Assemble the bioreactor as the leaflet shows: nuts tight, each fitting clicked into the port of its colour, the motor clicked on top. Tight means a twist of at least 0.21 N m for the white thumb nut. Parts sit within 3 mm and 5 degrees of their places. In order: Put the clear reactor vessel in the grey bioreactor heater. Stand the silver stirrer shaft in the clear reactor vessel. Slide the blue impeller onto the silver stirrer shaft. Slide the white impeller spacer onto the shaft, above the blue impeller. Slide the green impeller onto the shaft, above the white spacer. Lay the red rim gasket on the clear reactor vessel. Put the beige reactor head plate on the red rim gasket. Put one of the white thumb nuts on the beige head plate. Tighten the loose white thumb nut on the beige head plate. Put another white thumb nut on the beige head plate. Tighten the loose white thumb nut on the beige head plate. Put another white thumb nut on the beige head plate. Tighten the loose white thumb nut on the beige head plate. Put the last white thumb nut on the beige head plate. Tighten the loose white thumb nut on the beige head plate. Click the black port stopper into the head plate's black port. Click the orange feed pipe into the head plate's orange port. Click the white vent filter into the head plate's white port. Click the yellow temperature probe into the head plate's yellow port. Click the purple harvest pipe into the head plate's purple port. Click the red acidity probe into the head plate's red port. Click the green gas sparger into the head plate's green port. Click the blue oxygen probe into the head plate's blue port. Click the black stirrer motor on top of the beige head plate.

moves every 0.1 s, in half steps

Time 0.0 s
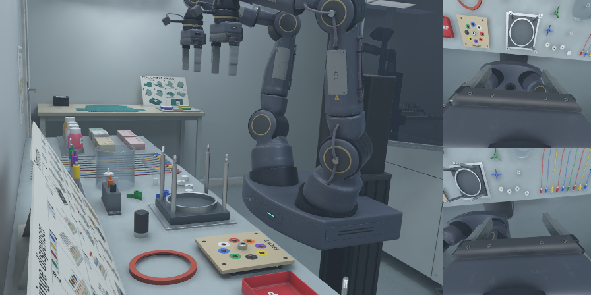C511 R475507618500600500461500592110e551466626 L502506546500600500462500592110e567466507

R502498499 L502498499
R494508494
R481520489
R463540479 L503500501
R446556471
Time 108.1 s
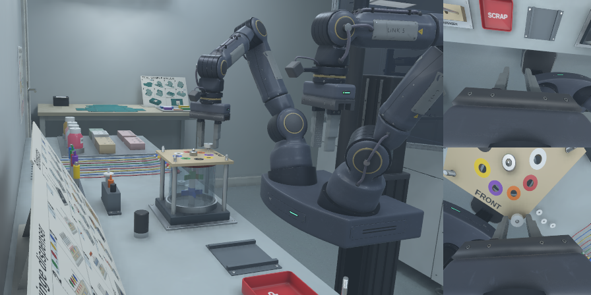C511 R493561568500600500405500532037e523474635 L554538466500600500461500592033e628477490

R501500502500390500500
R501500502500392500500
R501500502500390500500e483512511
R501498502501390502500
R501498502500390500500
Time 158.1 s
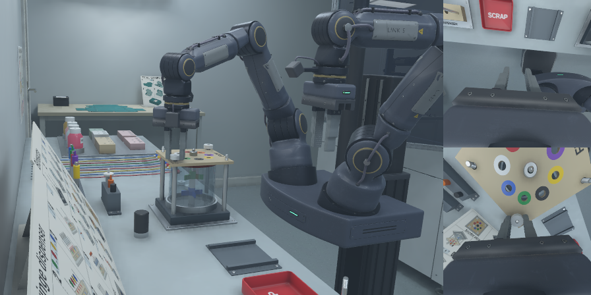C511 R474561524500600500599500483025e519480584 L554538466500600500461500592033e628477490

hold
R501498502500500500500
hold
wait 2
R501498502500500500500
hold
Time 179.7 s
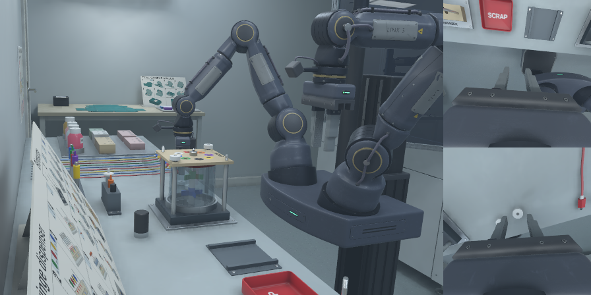C511 R470595617500600500487500599042e517477634 L554538466500600500461500592033e628477490

R501520502
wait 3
R503498501
hold
hold
R502498499
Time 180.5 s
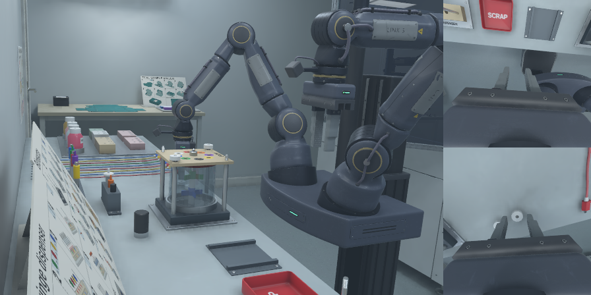C511 R470598617500600500486500599042e515478633 L554538466500600500461500592033e628477490

hold
hold
hold
R504512502
R504524502
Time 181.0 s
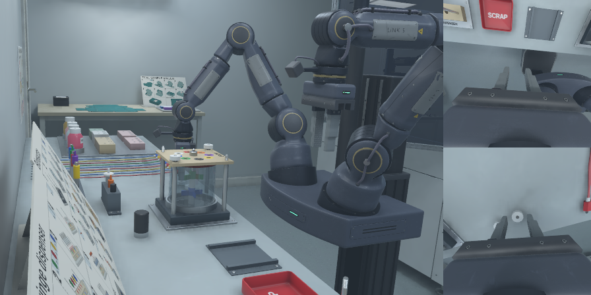C511 R470600617500600500486501599042e515478633 L554538466500600500461500592033e628477490

R504528502
R503524501
R503514501
hold
hold
R501500502500500500460
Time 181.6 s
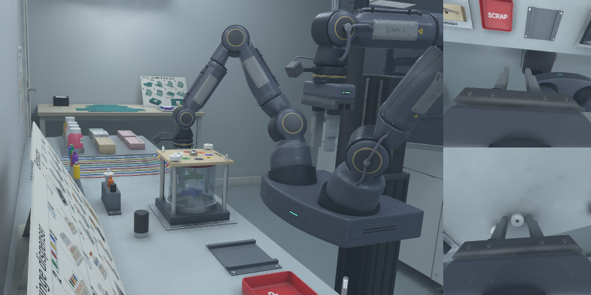C511 R470604617500600499487501599042e511480632 L554538466500600500461500592033e628477490

R501500502500500500460
R503498501500500500460
hold
R501498502500500500463
hold
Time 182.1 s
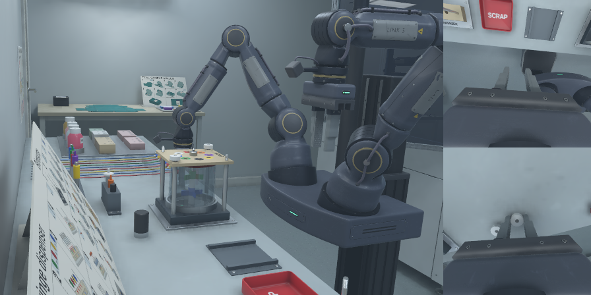C511 R470604617500600500487500599026e511480632 L554538466500600500461500592033e628477490

hold
hold
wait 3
R502480499501494502500
R502456499501486502500
R502432499500464500500
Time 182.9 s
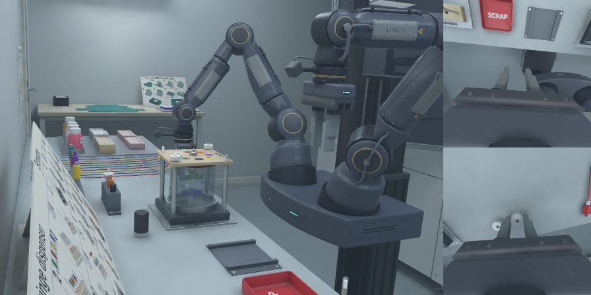C511 R470598617500600500478500598026e515478633 L554538466500600500461500592033e628477490

R501418497500440500500
R500416493500430500500
R500416488500428500500
R500420486500426500500
R500426481500426500500
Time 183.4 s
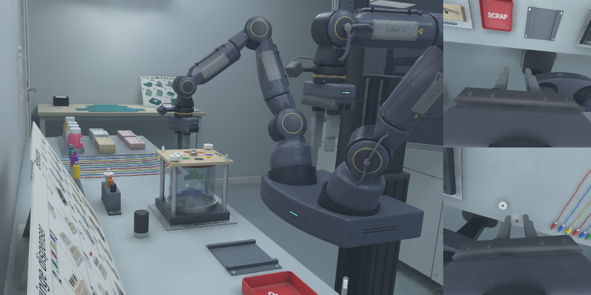C511 R470576614499600500423500563026e529473638 L554538466500600500461500592033e628477490

R498432475502426499500
R499438472502428499500
R498444468500430500500
R497448462499428498500
R496454457500428500500
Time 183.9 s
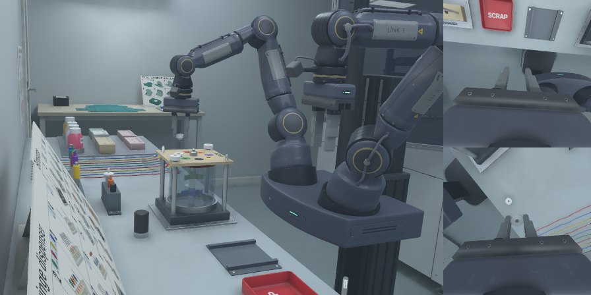C511 R469560605500600500400500500026e533471638 L554538466500600500461500592033e628477490

R496462453500426500500
R494468447500426500500
R493474441500428500500
R494482435500430500500
R493488431498428501500
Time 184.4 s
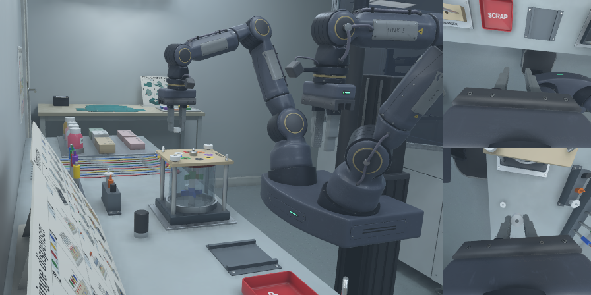C511 R467553590500600501418500442026e527473635 L554538466500600500461500592033e628477490

R493494426498428501500
R493498422500428500500
R491500420500428500500
R491500420498426501500
R493500422498428501500e448526467
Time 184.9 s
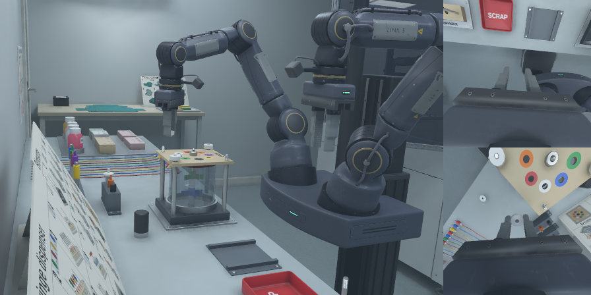C511 R464553567500600500481500402026e515477627 L554538466500600500461500592033e628477490

R493502422500428500500
R493504433500438500500
R495504444498450501500
R499508465498468501500
R499512484500484500500
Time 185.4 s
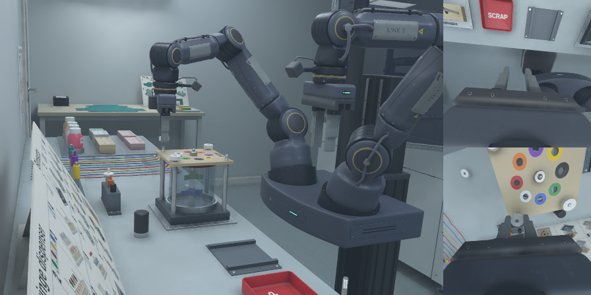C511 R462555552500600500526500404026e504483618 L554538466500600500461500592033e628477490

hold
R501502502
hold
hold
R501498502
hold
R501498502
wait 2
R499500503
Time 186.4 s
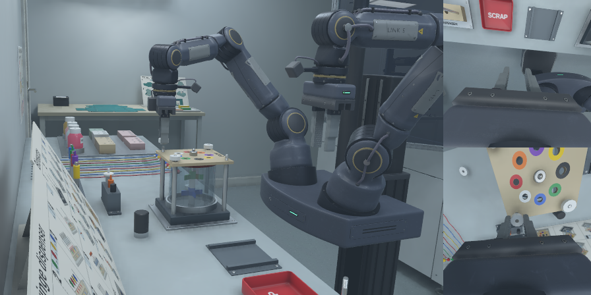C511 R462555552500600500527500404026e503484617 L554538466500600500461500592033e628477490

R499504503
R502508503
R502510503
R501508502
R501508502
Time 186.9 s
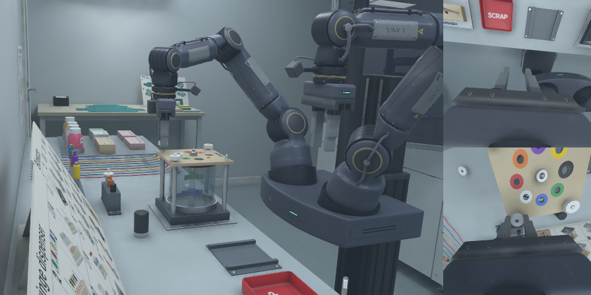C511 R462558552500600500527500404026e503485617 L554538466500600500461500592033e628477490

R501508502
R501508502
R501508502
R503508501
hold
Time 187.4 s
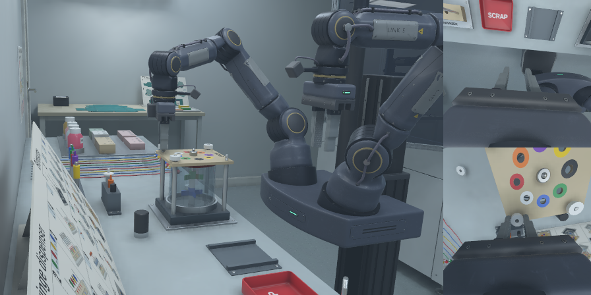C511 R462560552500600500527500404026e502485617 L554538466500600500461500592033e628477490

R503502501
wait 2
R503502501498528501500
R503502501498560501500
R503502501500586500500
R502502499499602498500
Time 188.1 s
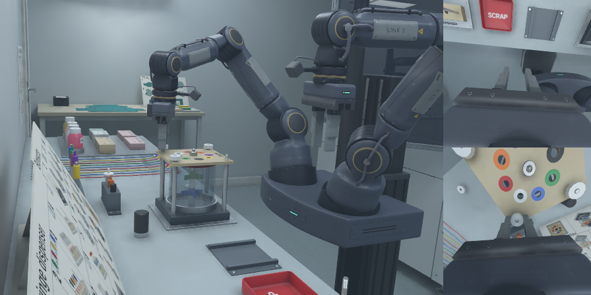C511 R462560552500600500489500401026e504483616 L554538466500600500461500592033e628477490

R502502499499610498500
R502502499500610500500
R502502499500612500500
R502502499500612500500
R502502499500612500500
